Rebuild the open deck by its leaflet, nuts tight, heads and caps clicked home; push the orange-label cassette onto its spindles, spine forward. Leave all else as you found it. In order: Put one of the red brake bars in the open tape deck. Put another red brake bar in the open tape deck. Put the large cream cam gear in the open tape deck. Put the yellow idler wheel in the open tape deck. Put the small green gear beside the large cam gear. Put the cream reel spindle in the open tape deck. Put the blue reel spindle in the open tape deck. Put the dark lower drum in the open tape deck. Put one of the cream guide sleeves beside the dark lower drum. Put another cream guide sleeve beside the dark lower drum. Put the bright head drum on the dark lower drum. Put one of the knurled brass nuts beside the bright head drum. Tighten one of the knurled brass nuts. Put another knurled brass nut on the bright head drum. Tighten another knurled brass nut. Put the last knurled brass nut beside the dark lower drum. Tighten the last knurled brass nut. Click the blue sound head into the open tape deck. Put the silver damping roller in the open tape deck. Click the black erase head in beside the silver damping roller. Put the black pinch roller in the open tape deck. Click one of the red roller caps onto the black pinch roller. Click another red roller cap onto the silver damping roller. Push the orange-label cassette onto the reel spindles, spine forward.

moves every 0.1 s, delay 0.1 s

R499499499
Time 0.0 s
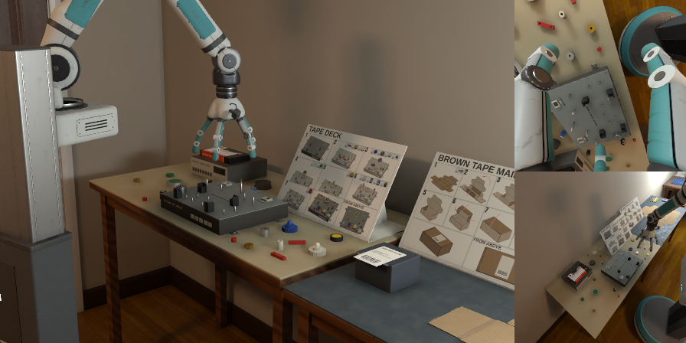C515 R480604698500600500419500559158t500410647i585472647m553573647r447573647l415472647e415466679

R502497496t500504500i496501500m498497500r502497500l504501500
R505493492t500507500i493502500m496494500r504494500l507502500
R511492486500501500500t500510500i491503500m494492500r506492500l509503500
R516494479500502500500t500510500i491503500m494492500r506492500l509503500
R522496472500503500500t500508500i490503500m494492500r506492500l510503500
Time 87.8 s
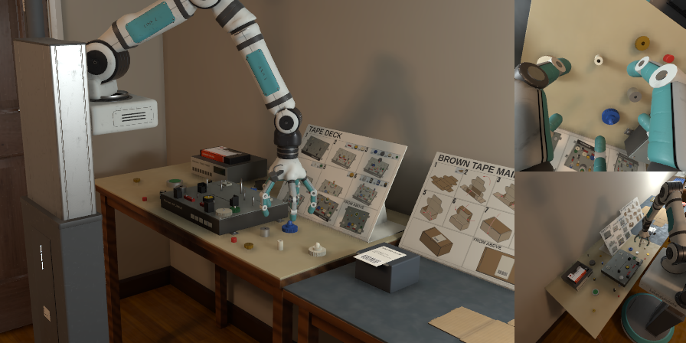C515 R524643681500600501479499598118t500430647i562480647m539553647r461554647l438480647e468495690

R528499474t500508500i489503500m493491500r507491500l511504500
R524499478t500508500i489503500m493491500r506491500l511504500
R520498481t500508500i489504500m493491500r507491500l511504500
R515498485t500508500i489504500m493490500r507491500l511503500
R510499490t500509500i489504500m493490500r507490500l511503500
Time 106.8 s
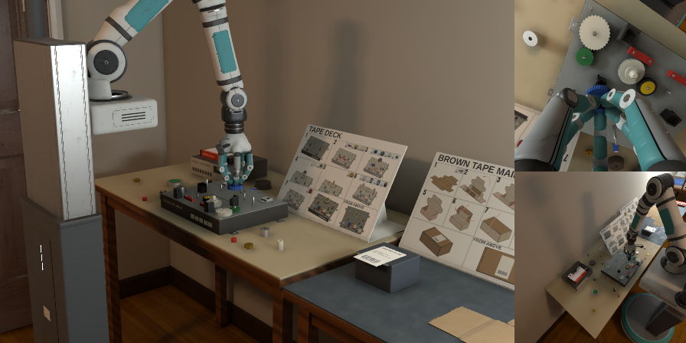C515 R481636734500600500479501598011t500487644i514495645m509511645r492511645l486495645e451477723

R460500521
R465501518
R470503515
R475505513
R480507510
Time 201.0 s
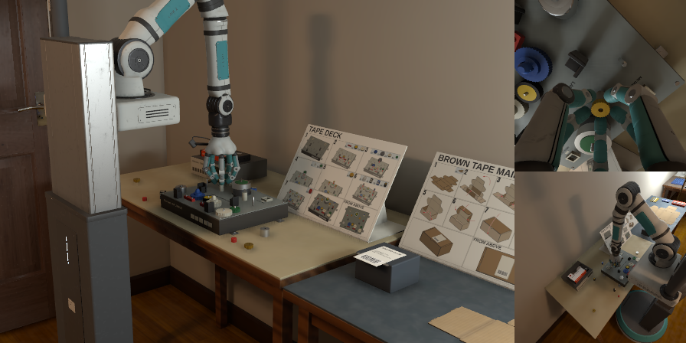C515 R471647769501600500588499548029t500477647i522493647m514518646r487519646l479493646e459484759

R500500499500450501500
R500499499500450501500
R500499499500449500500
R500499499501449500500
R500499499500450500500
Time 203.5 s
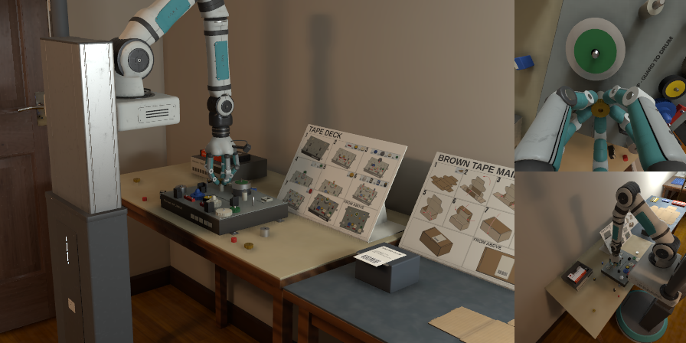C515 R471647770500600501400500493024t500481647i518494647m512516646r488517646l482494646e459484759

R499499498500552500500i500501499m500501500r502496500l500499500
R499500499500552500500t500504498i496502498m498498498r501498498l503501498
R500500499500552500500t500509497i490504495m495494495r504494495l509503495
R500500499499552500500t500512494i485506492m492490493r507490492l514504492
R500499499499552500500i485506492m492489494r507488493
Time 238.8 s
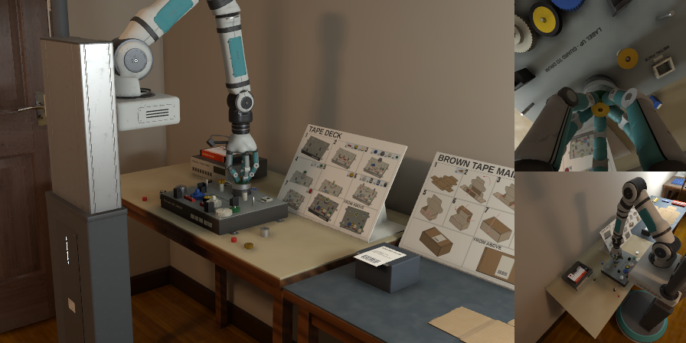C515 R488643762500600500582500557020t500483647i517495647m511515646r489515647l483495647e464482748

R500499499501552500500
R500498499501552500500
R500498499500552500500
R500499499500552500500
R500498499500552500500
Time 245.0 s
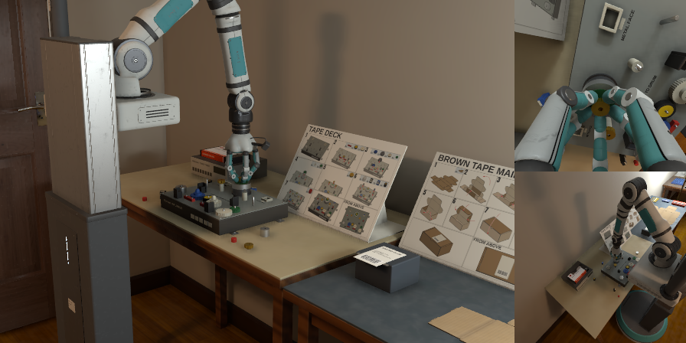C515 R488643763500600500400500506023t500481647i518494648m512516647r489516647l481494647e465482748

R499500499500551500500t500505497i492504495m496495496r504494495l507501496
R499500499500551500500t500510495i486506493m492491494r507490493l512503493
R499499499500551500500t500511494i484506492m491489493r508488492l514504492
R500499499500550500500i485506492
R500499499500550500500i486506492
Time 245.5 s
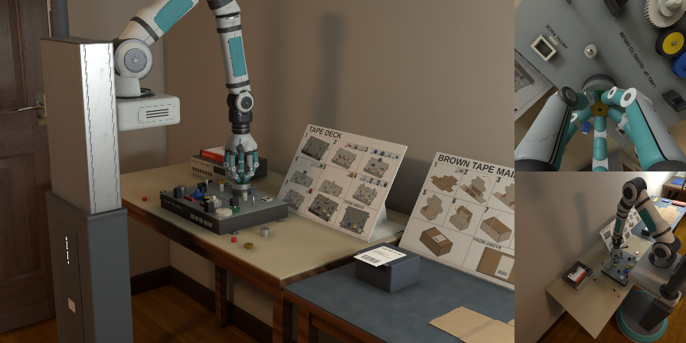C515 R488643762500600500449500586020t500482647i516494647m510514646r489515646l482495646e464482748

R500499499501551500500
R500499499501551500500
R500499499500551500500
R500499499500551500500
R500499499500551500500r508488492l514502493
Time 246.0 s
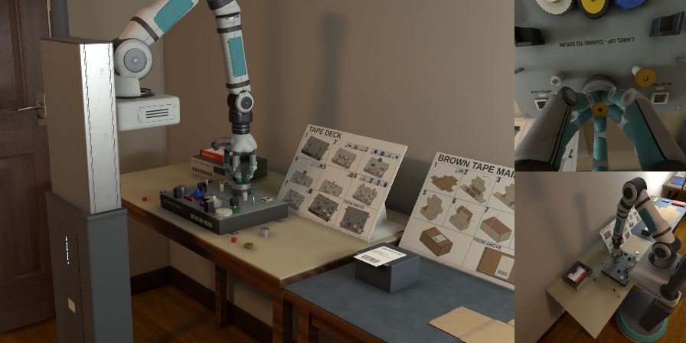C515 R488643762500600500542500591019t500483646i516494647m510515646r490515646l482495646e465482748

R500499499500551500500
R500499499500551500500
R500499499501551500500
R499499499501551500500
R499499499500551500500
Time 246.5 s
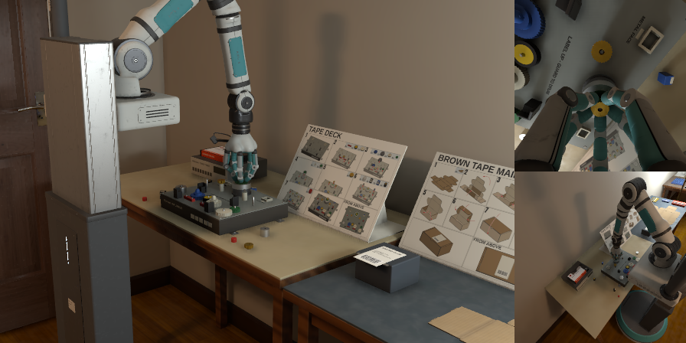C515 R488643763500600500599500516019t500483646i516494647m510515646r490515646l482495646e465482748

R499499499500550500500
R499499499500550500500
R499499498500551500500
R499499498500551500500
R499499499500551500500
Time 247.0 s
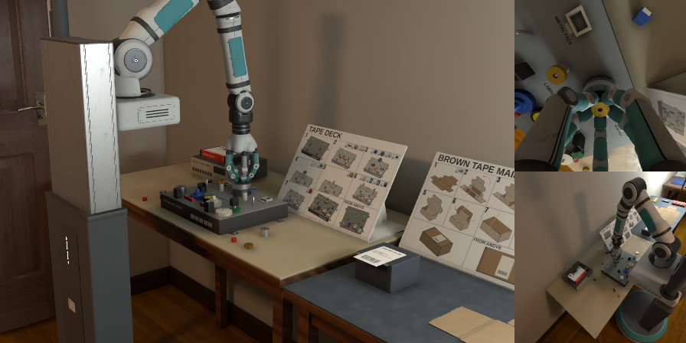C515 R488643763500600500569500428019t500483646i516494647m510515646r490515646l483495646e465482748

R499499499500551500500
R499499499500551500500
R499499499500551500500m493488493r507487493
R499499499500551500500
R499499499500551500500
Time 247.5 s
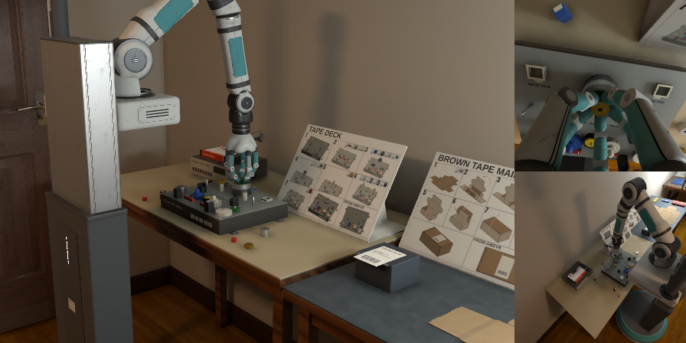C515 R488643763500600500479500402019t500483646i516494647m511515646r490515646l483495646e465482749

R499499499500546500500
R499499499500527500500
hold
R499499499500501500500
hold
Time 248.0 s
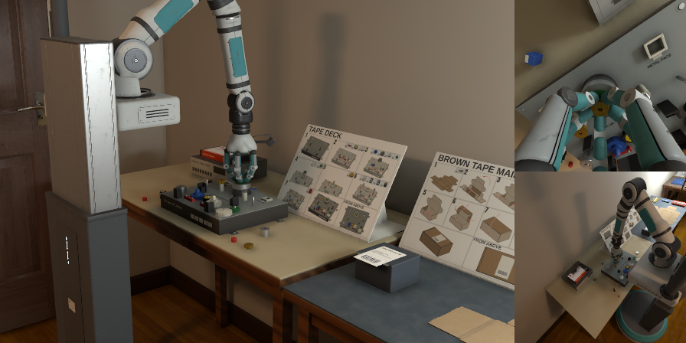C515 R488643762500600500426500433019t500482646i516494647m511514646r490514647l483495646e465482749

hold
R499499499500499500500t500507497i490505495m495492495r505491495l510502495
R499499499500498500500t500502499i497501499m498498499r502497499l503501499
R499499499501495500500t500499500i501500500m500501500r500501500l499500500
R499499499501489500500r500501500
R500500499500473500500t500500499i500500499m501500499r499501499
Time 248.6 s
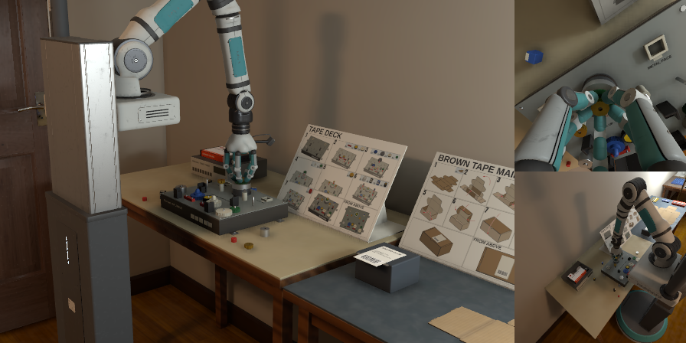C515 R488643762500600500428500430021t500481647i518493648m511515647r489515647l482494647e465482748

R500500499500456500500t500500499i500500499m501500499l499500499
R499499499500449500500t500497500i503498500m503502500r498503500l497499500
R500499499500448500500t500497500i503498500l496499500
R500499499500448500500m501502500l498499500
R500499499500449500500i502500500m500501500
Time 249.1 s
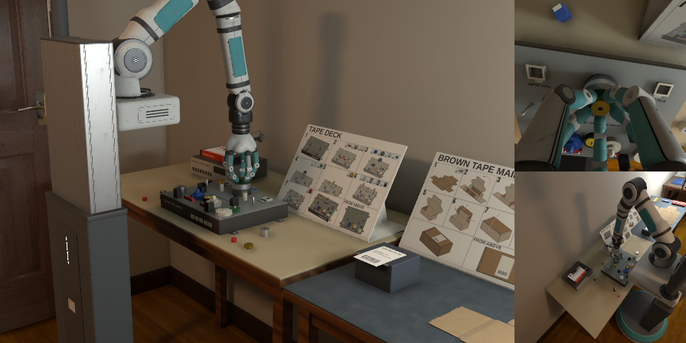C515 R488643762500600500498500400027t500478647i520492647m514517646r487517647l479493646e465482748

R500499499500448500500
R500500499500448500500
R500500499500448500500
R499499500500448500500m500501501
R499499500500448500500
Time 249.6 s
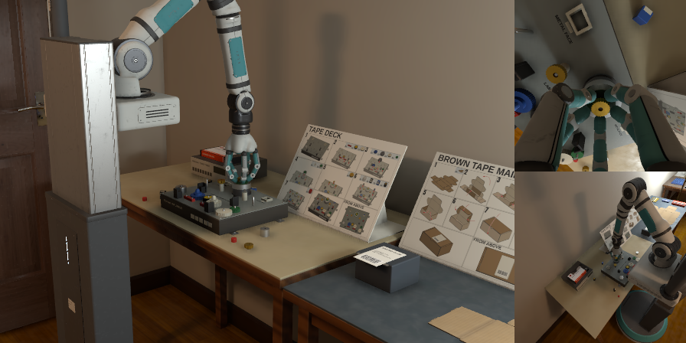C515 R488643762500600500582500443029t500477647i522492647m514518646r486518647l478493646e465482749

R500499499500448500500i500501499m500501500
R500499498500448500500
R500499499500448500500
R500499499500448500500
R500500499500448500500
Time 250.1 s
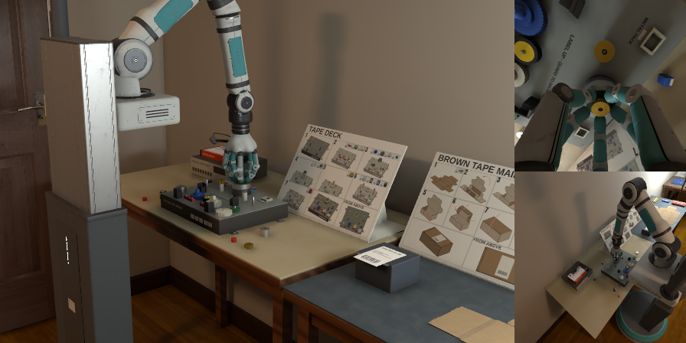C515 R488643762501600500592500538030t500477647i522493646m514519646r486518647l478493646e465482749

R499500499500449500500
R499499499500449500500
R500499499500448500500
R500499499500448500500
R499499499500448500500
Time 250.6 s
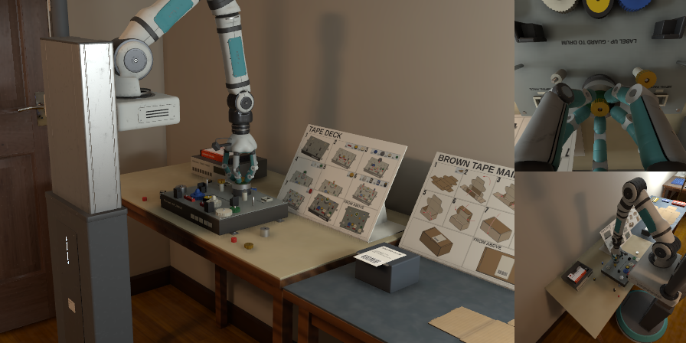C515 R488643763500600500519500598030t500477647i522493646m514519646r486518647l478493646e465482748

R499499499500448500500
R500499499500448500500
R500500499500448500500
R500500499500448500500
R500499499500448500500
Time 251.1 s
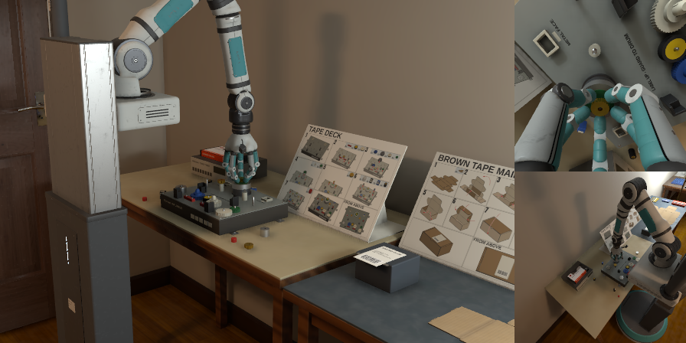C515 R488643763500600500428500569030t500477647i522493646m514519646r486518647l478493646e465482748

R500499499500448499500
R499499499500448499500
R499499499500448500500
R500499499500462500500
R500500499500484500500
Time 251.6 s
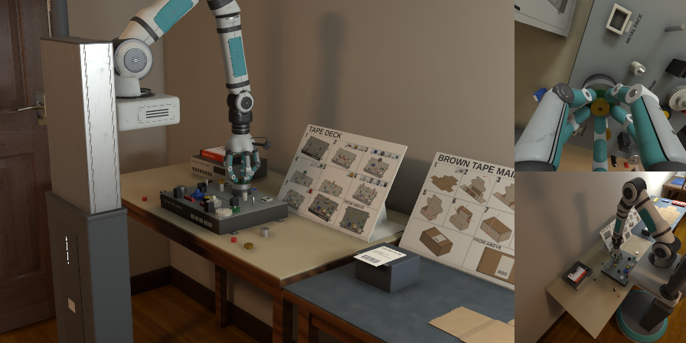C515 R488643763500600500403500477030t500477647i522493646m514519646r486518647l478493646e465482749

hold
hold
Rr501499500l499500501
R500499499500505500500t500504500i497501500m498497500r503497500l502501501
R500499499500512500500t500505500i496501500m497496500r504496500l504501500
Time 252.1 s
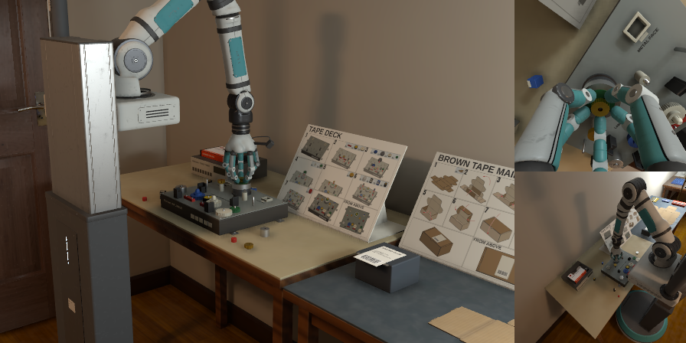C515 R488643763500600500407500464029t500477647i522493646m514519646r487518647l478493647e465482749

R499499499501528500500t500505500i496501500r504495500l505502500
R499499499501544500500t500505500i495501500m497496500r503495500l506502500
R500499498500551500500t500500499i500499500m497496500r500499499l505502500
R500499498500552500500t500503498i497501498m498498498r502495497l503501498
R499500499500552500500t500507496i492503496m495493495r506490494l508502495
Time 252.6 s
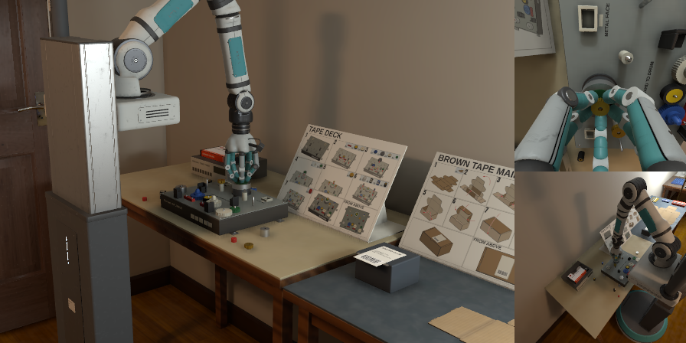C515 R488643763500600500406500533022t500481647i519493647m511515648r490516648l482495648e465482748

R499500499500552500500t500510495i488505493m493490492r509486491l513503491
R500499499500552500500t500511495i487505493m492489493r509486491l514504492
R500499499500552500500
R499499498500552500500
R499499498500552500500
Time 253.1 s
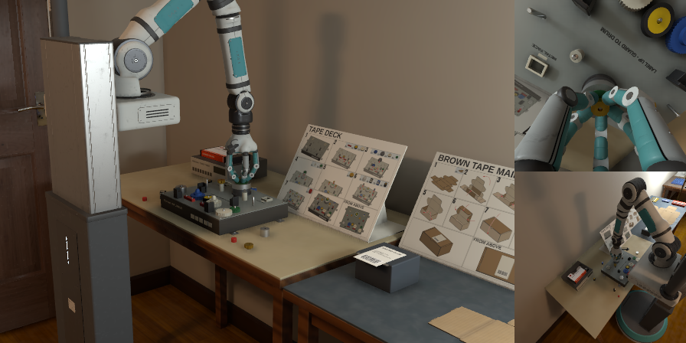C515 R488643763500600500476500597019t500482647i517494646m511514646r491515647l483495646e465482749

R499498499501552500500
R499498499501552500500
R499499499500552500500
R499499499500552501500
R499498499500552500500i488504494m492490493r507485492
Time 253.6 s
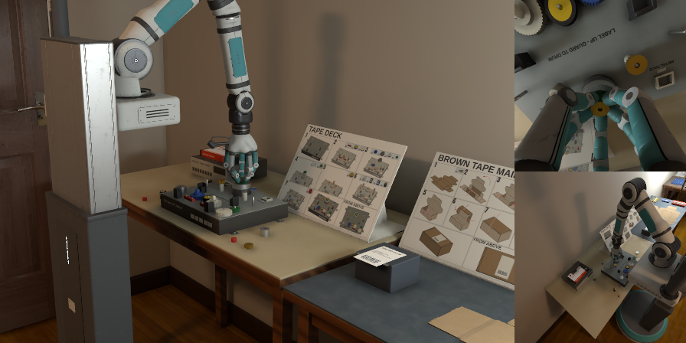C515 R488643763500600500568500573019t500482647i517495646m510514646r491515647l483495646e465482749

R499498499500552500500
R499499499501552500500
R499499499501552500500
R499498499500553500500
R499499499500552500500
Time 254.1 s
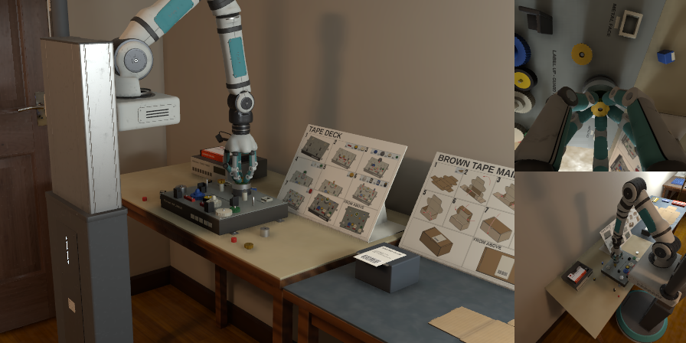C515 R488643762500600500598500483019t500482647i517495646m510514646r491515647l483495646e465482748

R499499499500552500500
R499498499500552500500
R499498499500552500500
R499499499500552500500
R499499499500552500500
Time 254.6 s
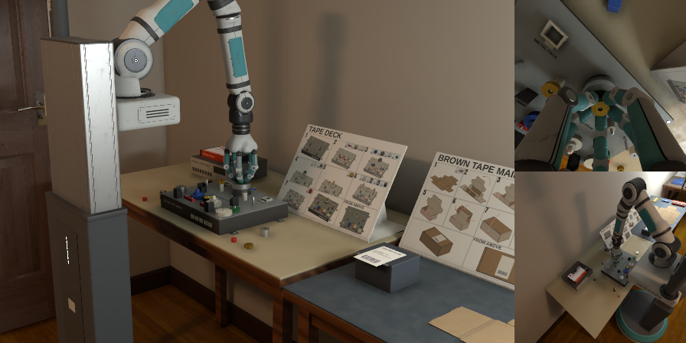C515 R488643762500600500539500408019t500482647i518495646m510514646r491515647l483495646e465482749

R499498499500552500500
R500498499500552500500
R500498499500552499500
R500498499500552499500
R500498499501539500500
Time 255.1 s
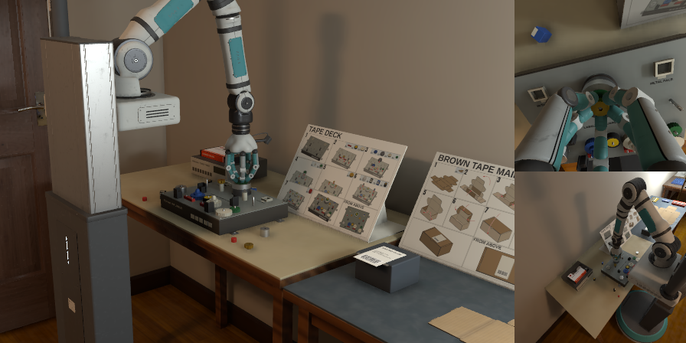C515 R488643762500600500444500417019t500482647i518495646m510514646r491514647l483494646e465482749

R500498499501517500500i488503493r507485491
R500498499500504500500
hold
hold
hold
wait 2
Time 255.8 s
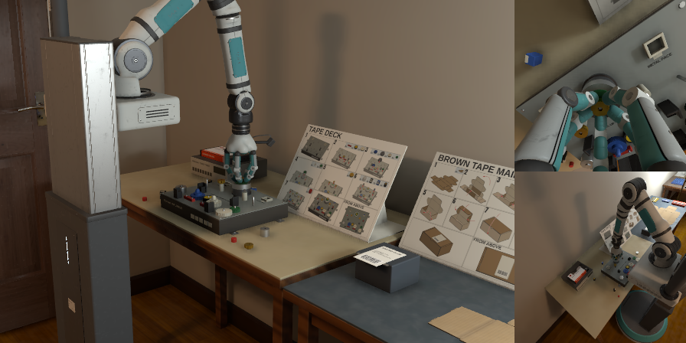C515 R488643762500600500425500434019t500482647i517494646m510514646r491514647l483494646e465482748

R500497499
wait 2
R500497499500499500500t500507496i491502496m494493495r505489494l509503495
R500497499500497500500t500502499i497501499m498498499r502497499l503501499
R500497499500495500500t500499500i501500500m501500500r500501500l499500500
R500498499500490500500m501500500
R500498499500473500500i501500499m501500499r500500499l500500499
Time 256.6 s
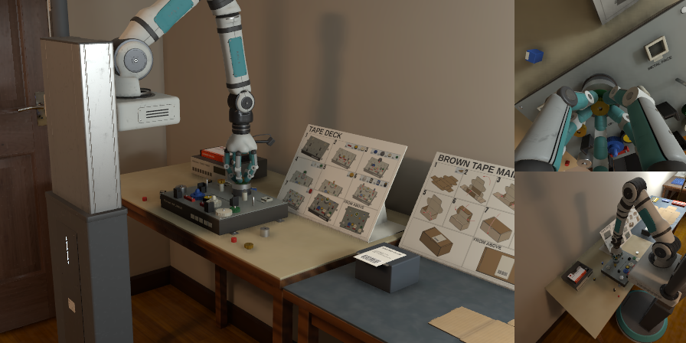C515 R488643762500600500430500429022t500481647i519494647m511516647r489516648l481494647e465482748

R499499499500457500500t500499499i501499499m501500499r500500499l500500499
R499499499500451500500t500496500i503499500m502502499r499502499l497499499
R500499499500449500500t500496500m502503500r499503499
R500500499500449500500
R499500499500449500500m501501501r498502500
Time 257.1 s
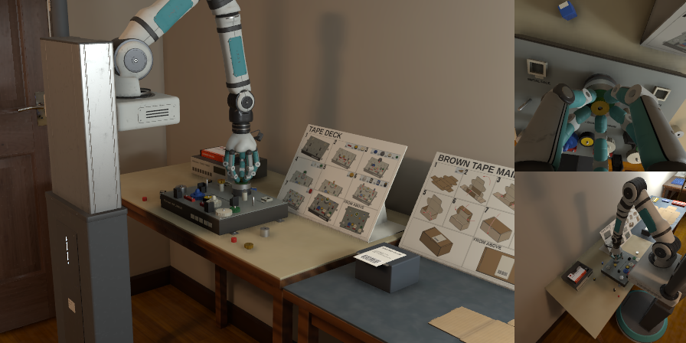C515 R488643763500600500505500400028t500477647i521493646m513518646r488518647l479493646e464482748

R499499499500449500500l500500501
R500499499501449500500t500501500r499500500
R500499499500450500500
R499499498500450500500
R499499499500449500500
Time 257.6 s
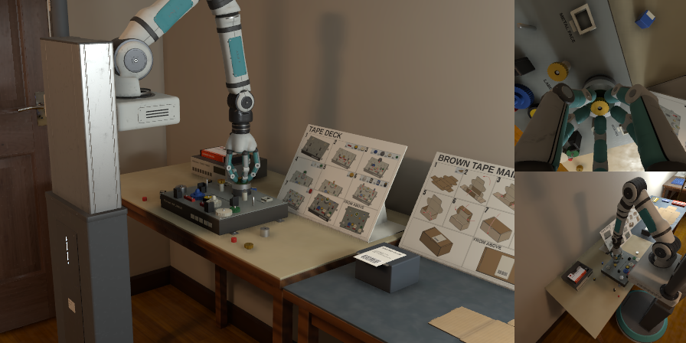C515 R488643763501600500585499448030t500477647i522493646m514518647r487519647l478493647e464482748

R500500499500449500500
R500500499500449500500
R500499499500449500500
R500499499500449500500
R499499499500449500500
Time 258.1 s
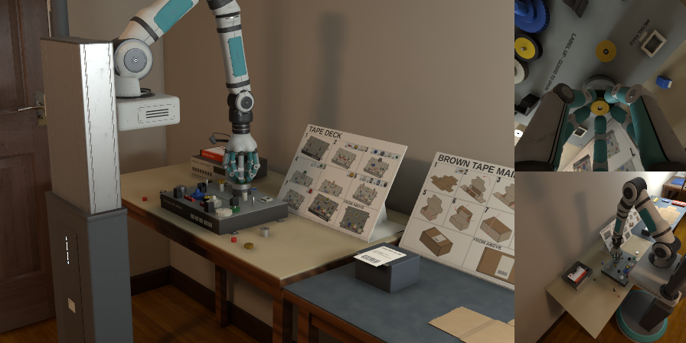C515 R488643763500600500591500542030t500477647i522493646m514518647r487519647l478493647e464482748

R499499499500449500500
R500499499500449500500
R500500499500449500500
R500500499500449500500
R500499499500450500500
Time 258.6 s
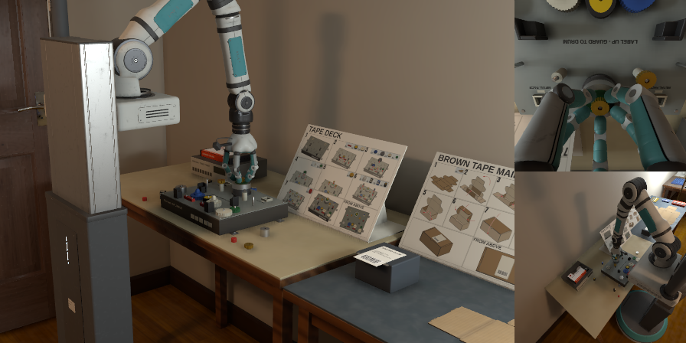C515 R488643763500600500517500599030t500477647i522493646m514518647r487519647l479493647e465482748

R499499499500450500500
R499499499500449499500
R499499499500449499500
R500499499500449500500
R500499499500449500500
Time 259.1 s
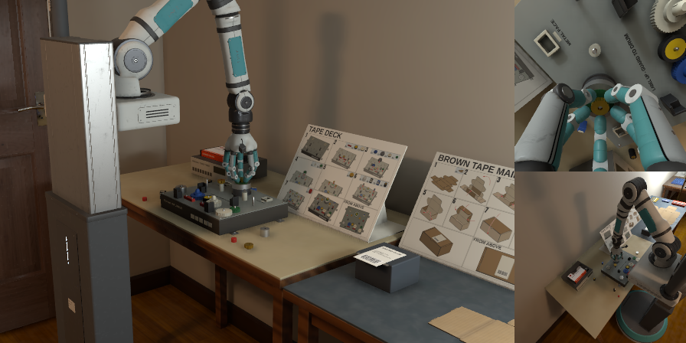C515 R488643763500600500428500569030t500477647i522493646m514518647r487519647l479493647e464482748

R500500499500449500500
R499500499500449500500
R499499499500450500500
R500499499500455500500
R500499499500473500500
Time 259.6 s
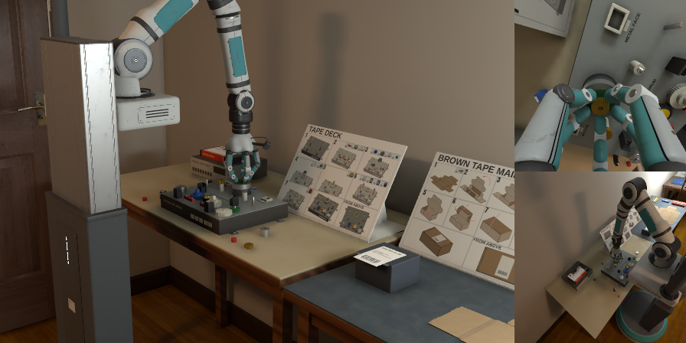C515 R488643763500600500402500481030t500477647i522493646m514518647r487519647l479493647e464482748

R500499498500491500500
hold
hold
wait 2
R499500500
R499501500
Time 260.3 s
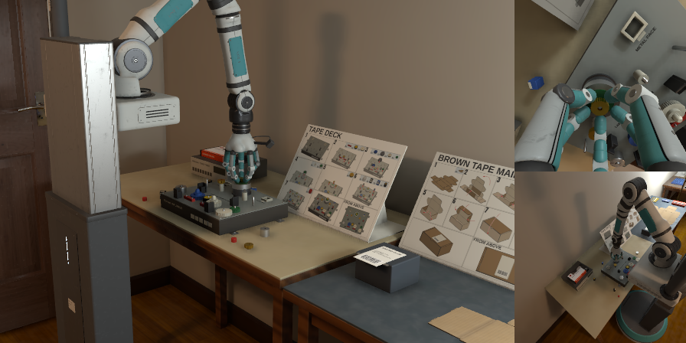C515 R488643762500600500406500466030t500477647i522493646m514518647r487519647l479493647e464482748

hold
hold
Rt500501500r500499500l501501500
R500499499500505500500t500504500i497501501m497497500r502496500l504502500
R500499499500512500500t500506500i496501501m497496500r503495500l505502500
R500499499501528500500t500506500i495501500m497496500r503495500l506502500
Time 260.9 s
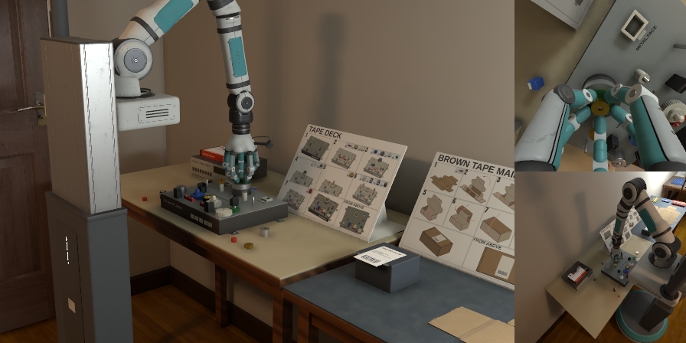C515 R488643763500600500405500469028t500479647i521493647m513518647r487518647l479494647e465482749

R499499498501543500500i494502500m497495500r504495500l506502500
R499500498500549500500t500502499i497501499m498498499r502497499l503501499
R499500499500550500500t500506496i492503495m495494495r505493495l508502495
R499500499500550500500t500510494i487505492m492490492r508489491l513504491
R499500498500550500500t500512494i485505491m491488492r509488491l515504491
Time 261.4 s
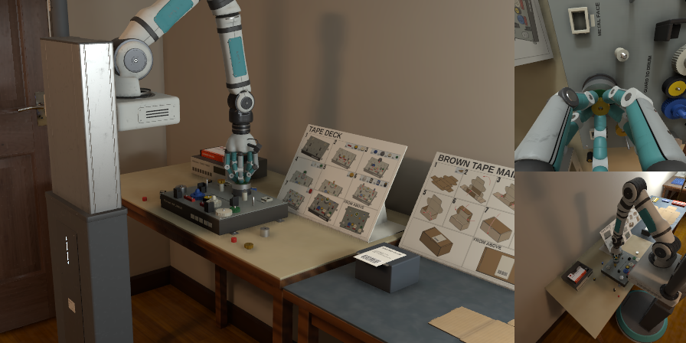C515 R488643763500600500410500543021t500482647i518494648m511515647r489515648l483495648e465482748

R499499499500550500500i486505492m491489493l514504492
R499499499500551500500
R499499499500551501500
R499499499500550501500
R499499499500550500500
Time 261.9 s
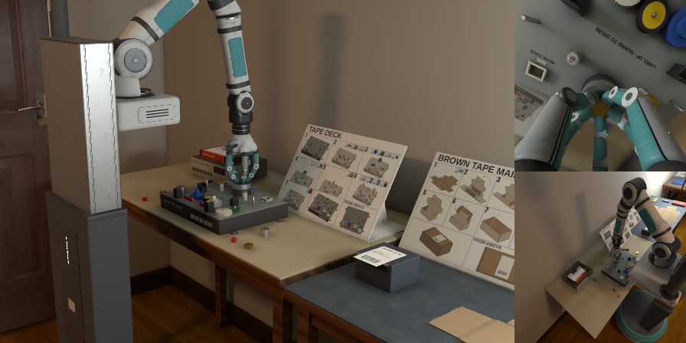C515 R488643763500600500484500599019t500483647i518495647m511514646r489514646l484495647e465482749

R499499499500551500500
R499499499500551500500
R499499499500551500500
R499499500500550500500
R499499500500550500500
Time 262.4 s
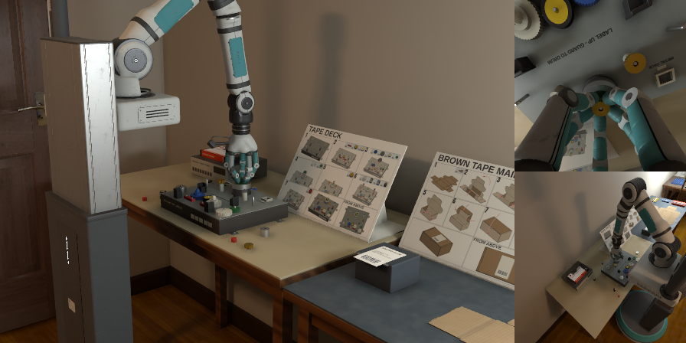C515 R488643762500600500572500570019t500483647i518495647m511515647r489514647l484495647e465482749

R499499500501551500500
R500499500501551499500
R500499499500550500500
R500499500500550500500
R500499500500551500500
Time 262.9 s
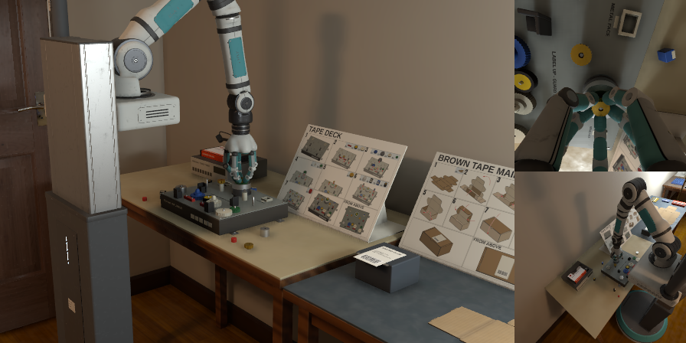C515 R488643762500600500598500481019t500483647i518495647m511515647r489514647l484495646e465482749

R500499499500551500500
R500499499500550500500i486504492m489490492
R500499499500550499500
R500499499500551499500i487505493r507487493l514501493
R500499499501551500500
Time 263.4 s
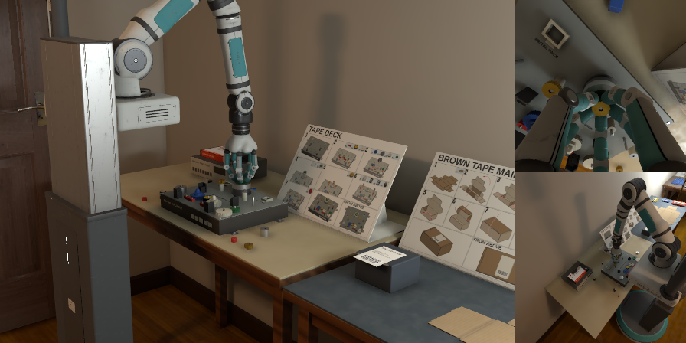C515 R488643763500600500541500409020t500483647i517493646m512514647r491515646l483497646e465482749

R500499499501538500500i489509493m486493492r504486492l515497492
R500499499500517500500m485494492r503485492l516495492
Ri491511494m484494493
Ri491512494r502485493l517494493
hold
